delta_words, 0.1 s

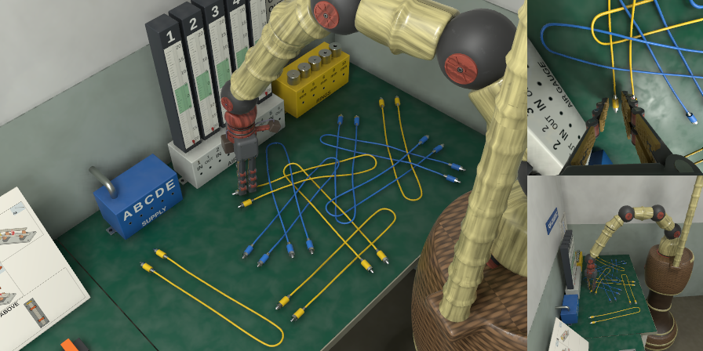R -121 1147 1024, -5 100 -2, 35 0 -94, 26. Base. Camera 1186, -5 74 67, 100 6 0

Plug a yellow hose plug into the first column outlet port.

R right 1 down 15 tipaway 0 B500500500
